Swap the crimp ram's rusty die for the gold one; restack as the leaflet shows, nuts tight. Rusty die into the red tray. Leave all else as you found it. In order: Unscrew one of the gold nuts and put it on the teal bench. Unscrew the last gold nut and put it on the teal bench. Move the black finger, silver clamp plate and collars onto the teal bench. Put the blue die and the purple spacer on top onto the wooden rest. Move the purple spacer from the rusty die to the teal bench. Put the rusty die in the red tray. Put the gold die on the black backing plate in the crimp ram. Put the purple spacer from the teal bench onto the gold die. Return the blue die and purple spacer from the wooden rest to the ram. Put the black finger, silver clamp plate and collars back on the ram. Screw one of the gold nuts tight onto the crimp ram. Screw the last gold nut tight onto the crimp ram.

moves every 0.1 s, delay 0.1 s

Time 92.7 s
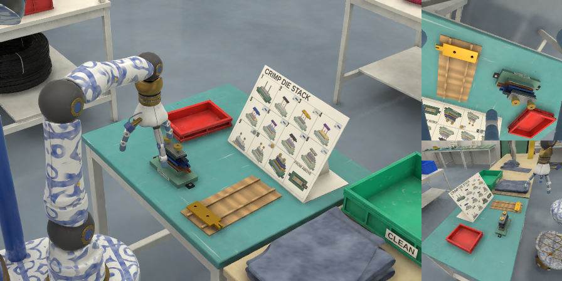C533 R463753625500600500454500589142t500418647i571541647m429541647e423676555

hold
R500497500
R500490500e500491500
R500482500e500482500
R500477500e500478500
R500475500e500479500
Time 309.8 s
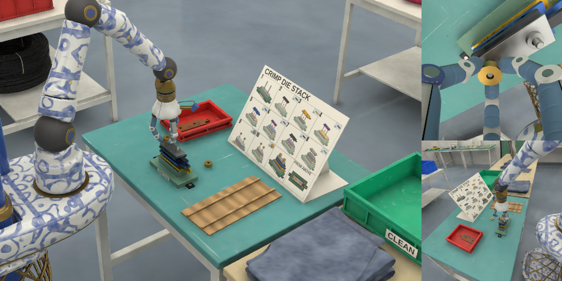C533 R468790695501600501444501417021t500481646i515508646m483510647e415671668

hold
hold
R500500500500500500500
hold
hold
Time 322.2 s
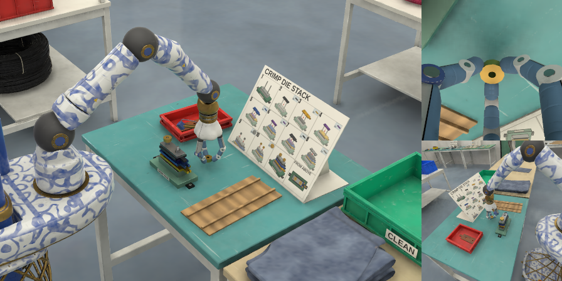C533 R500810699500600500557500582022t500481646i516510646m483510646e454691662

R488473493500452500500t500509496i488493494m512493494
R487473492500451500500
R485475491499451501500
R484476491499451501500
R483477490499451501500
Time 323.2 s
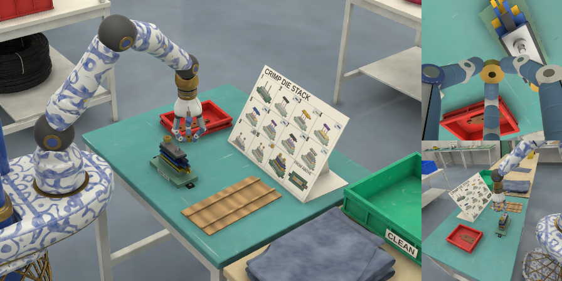C533 R483783689501600500403501524021t500481646i516509646m483509646e440671636

R483497489500460501500
R487506493500467501500
R494510496499479501500
R498509499499489501500
R499505500500495501500
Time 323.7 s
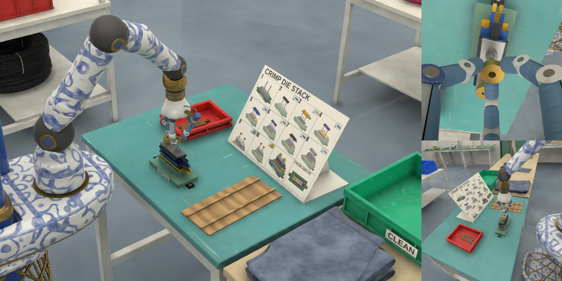C533 R476784684501600500406501466021t500481646i516509646m483509646e440671631

R500502500
hold
hold
hold
R501501500
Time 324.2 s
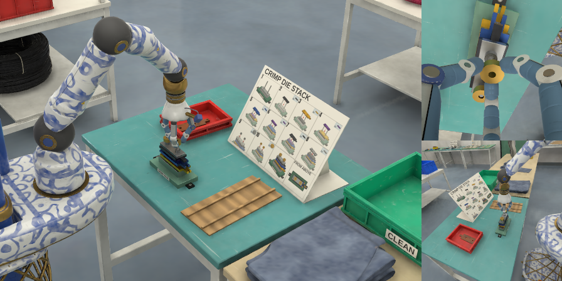C533 R476785684500600500407500463021t500481646i516509646m483509646e440671631

R502502500
R501504501
R500504501
R500504500
R501504500
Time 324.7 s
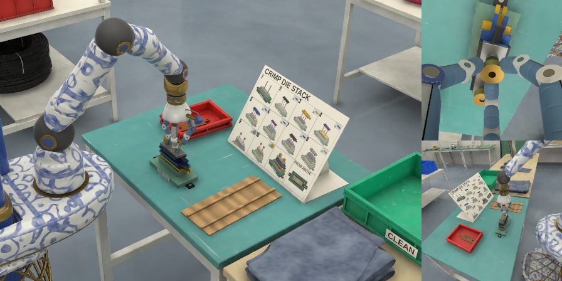C533 R476787685500600500407500463021t500481646i516509646m483509646e442672631

R500504500
R500504500
hold
hold
hold
R500500500500509499500
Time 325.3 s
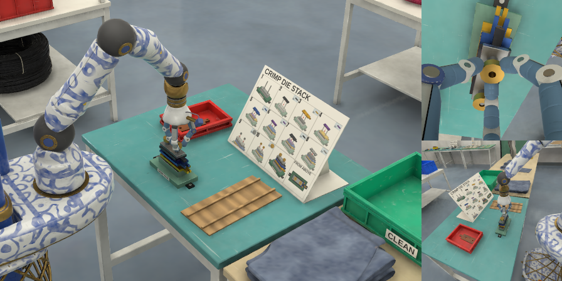C533 R476789685500600500407500463021t500481646i516509646m484509646e443673632

R500500500500522499500i489493494m511495495
R500500501500537500500
R500500501501551500500
R499500501501557500500i489495495m509493495
R499500500501558500500
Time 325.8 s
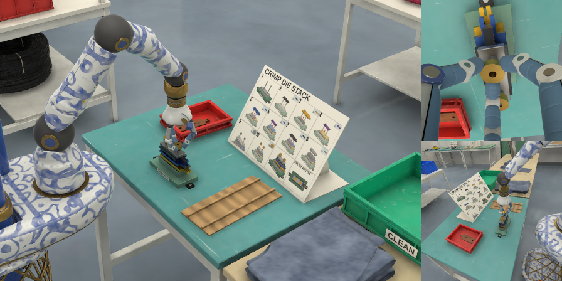C533 R477789685501600500401501515021t500481646i518508646m485511646e440671636

R500500500501558500500i488496495m507493496
R499500501500558500500
R499500501500558500500
R499500501501558500500
R500500501501557500500
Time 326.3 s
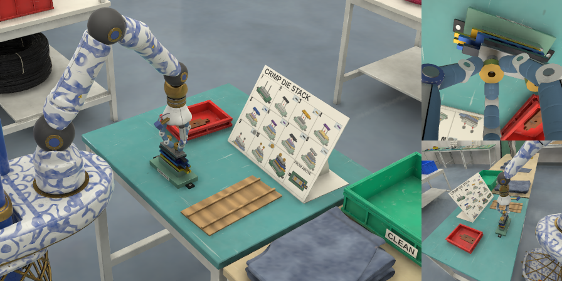C533 R477789684500600500468500595022t500480646i517508646m484509646e435669642

R500500502500557500500
R500500502500558500500
R500500502501558500500
R500500501501557499500i490497496
R500500501501558500500
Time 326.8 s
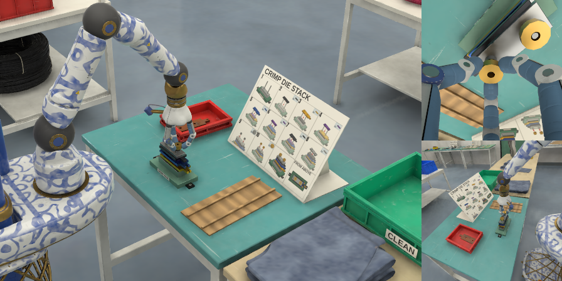C533 R476789684500600500569500572022t500480646i516508646m483509646e431669648

R499500502501558500500
R500500501500557500500m511494495
R500500501500558500500
R500500501501558500500i492494495
R500500501501557500500
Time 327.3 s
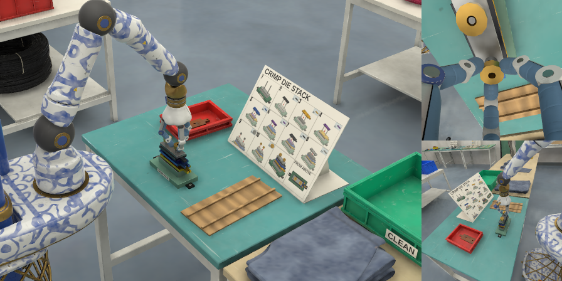C533 R476789684500600500596500472022t500481646i515510646m482509646e428668653

R499500501500558500500
R499500501500558500500
R499500501500557500500
R499500501500557500500t500507497i489494495m510491495
R499500501500558500500
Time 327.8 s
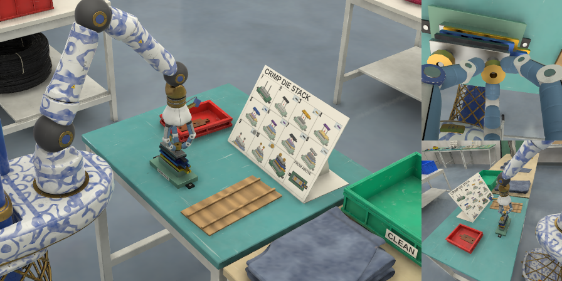C533 R477789684500600500520500402022t500482645i517510646m484511646e424669658

R499500501501558500500
R499500501501554500500
R499500502500533500500
Ri487495494m507492495
hold
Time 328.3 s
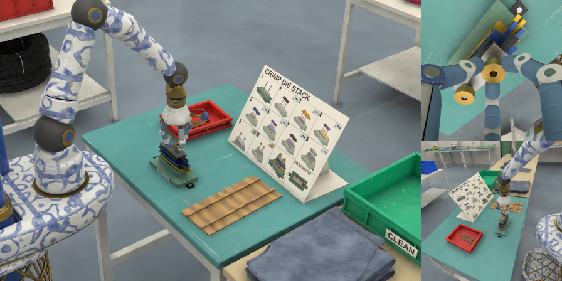C533 R477789684501600500431501427021t500482646i518509646m485510646e421670664

R499500501500500500500
hold
hold
R500500500500500500500
hold
